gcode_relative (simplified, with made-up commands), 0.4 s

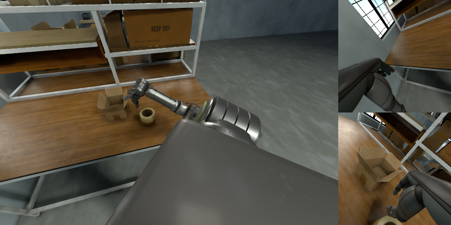R 631 -519 155, 7 -4 -100, 90 -42 8, 21, tips 18 29 148, 18 83 149, 7 52 88, -12 48 78, -26 47 71. L 729 265 268, 0 0 -100, -100 0 0, 114, tips 18 13 147, 25 -124 148, 5 -124 149, -15 -125 145, -33 -123 122. Camera 97 -72 744, 35 -60 -72, -86 -50 0

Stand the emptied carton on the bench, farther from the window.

T1 G91 G1 X64.8 Y45.7 Z32.0 A-2.9 B-5.7 C-8.2 S20.5
